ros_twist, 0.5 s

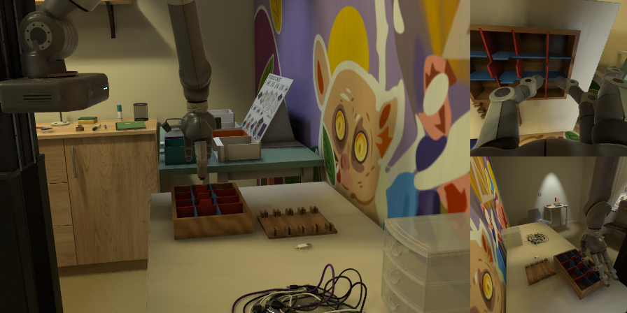R 433 74 122, 1 10 -100, -16 98 10, 22, tips 0 -23 175, 30 111 168, 0 22 178, -30 113 167. Camera 562 -1250 482, -2 97 -24, 100 2 -2

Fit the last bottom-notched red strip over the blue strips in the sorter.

twist: {linear: {x: -0.001, y: 0.000, z: 0.181}, angular: {x: 0.00, y: 0.00, z: 0.00}}
gripper: {position: 0.048}
thumb: {thumb_x: 0.000, thumb_y: -0.008, thumb_z: 0.000}
index: {index_x: 0.000, index_y: 0.013, index_z: -0.011}
middle: {middle_x: 0.000, middle_y: 0.007, middle_z: 0.000}
ring: {ring_x: 0.000, ring_y: 0.015, ring_z: -0.013}
